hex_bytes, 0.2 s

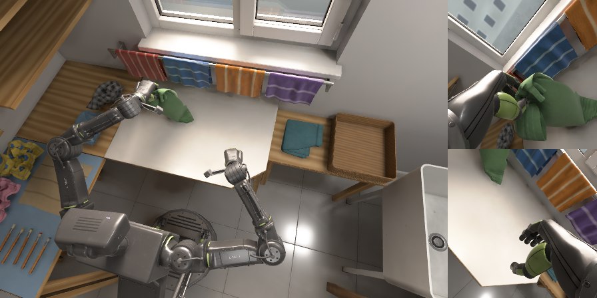R -36 951 329, -1 100 1, -9 -1 100, 50, tips 15 14 124, 21 79 125, 4 79 125, -12 80 122, -27 82 109. L -372 812 619, -9 92 37, -24 34 -91, 0, tips 22 -47 119, 21 -66 124, 4 -49 126, -12 -47 122, -28 -86 110. Base. Camera 1887, -6 92 39, 100 7 0

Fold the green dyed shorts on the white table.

8008008008008008007A680080080080080080080080080080080080080080080081495F864800800800FFF800800800800800800800800800800800800800800800800800800
